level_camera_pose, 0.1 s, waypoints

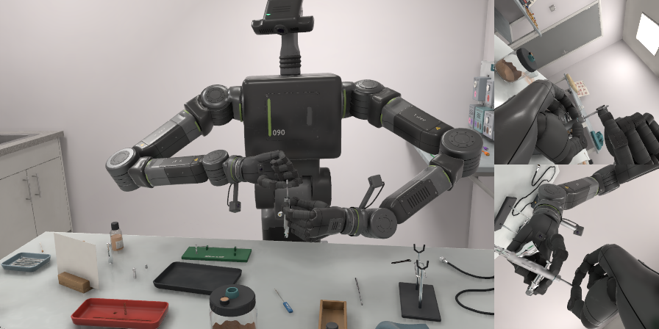R 79 279 931, 31 0 -95, 95 -10 31, 0, tips 17 38 106, 20 51 108, 6 44 65, -10 42 58, -22 41 52. L 64 325 940, -88 -24 40, 42 0 91, 0, tips 18 -35 106, 19 -55 108, 7 -45 62, -11 -43 55, -23 -42 51. Base. Camera 502, -1 24 97, 100 4 0
R520570483531500405595490531000t500500500i500500500m500500500r500500500l500500500 L516581485412476540542500591000t500500500i500500500m500500500r500500500l500500500 B500500500

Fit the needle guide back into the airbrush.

R520570483530500405595491530001t501503498i500496498 L516581485412476540541500591000t503480488i505520482m500500499r501500500l501500499
